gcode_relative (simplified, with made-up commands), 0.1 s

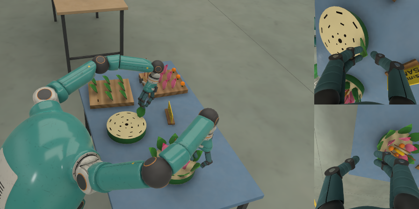R 458 -401 1027, 0 -1 -100, 0 100 -1, 34, tips 0 -26 146, 12 25 147, -12 25 147. L 596 146 864, -33 -5 -94, 93 16 -33, 18, tips 0 18 146, 12 -17 147, -12 -17 147. Base. Camera -245 -919 2024, 50 57 -65, 79 -61 8

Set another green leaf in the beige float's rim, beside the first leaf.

T1 G91 G1 X0.0 Y0.0 Z0.0 A0.0 B0.0 C0.0 S33.5
T2 G91 G1 X-0.6 Y8.1 Z5.8 A0.8 B-1.7 C4.7 S17.8
